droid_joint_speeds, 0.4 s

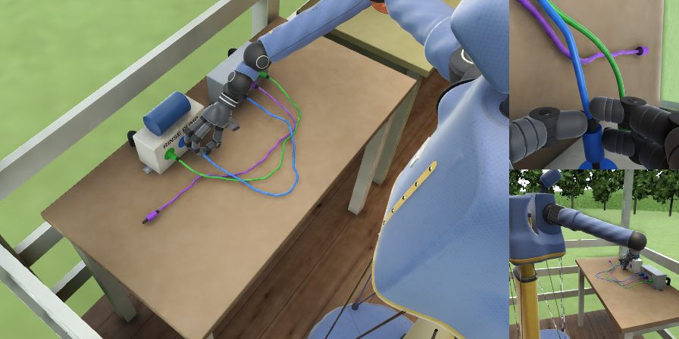R joints 69 59 -96 104 -23 8 67, 775 -180 58, 29 72 -62, 33 54 78, 5, tips 0 -17 159, 15 5 160, -15 17 160. Torso joints 880. Base. Camera 242 643 1274, 22 -55 -81, -93 -37 0

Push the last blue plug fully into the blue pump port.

[0.01, -0.02, 0.01, -0.06, -0.02, 0.04, -0.01, 1.00, 0.000, 0.000, 0.000, 0.000, 0.000, 0.000, 0.000, 0.000, 0.000, 0.000, 0.000, 0.000, 0.000]
